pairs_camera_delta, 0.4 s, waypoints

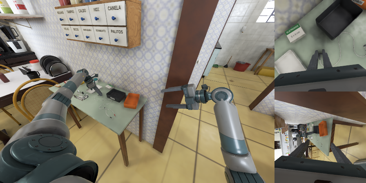R 177 43 583, -73 10 68, 36 90 25, 95. L -370 25 955, 32 67 67, 42 54 -73, 18. Camera 1401, 0 -81 -59

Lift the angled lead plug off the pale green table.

R: position x=-10 y=-1 z=+6 rotation rx=+3.2 ry=+0.3 rz=-3.9 grip=-4 | L: position x=-1 y=-26 z=-21 rotation rx=+0.0 ry=-0.3 rz=+0.1 grip=-18
